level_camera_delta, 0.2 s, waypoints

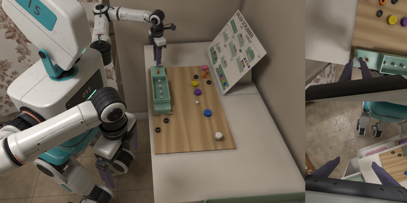R -103 642 350, 0 100 0, 42 0 91, 128. L 7 836 1093, 0 100 0, 37 0 -93, 27. Base. Camera 926, -2 73 68, 100 2 0

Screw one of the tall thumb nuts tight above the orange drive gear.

R500500500 L500500500500552500474 B500500500
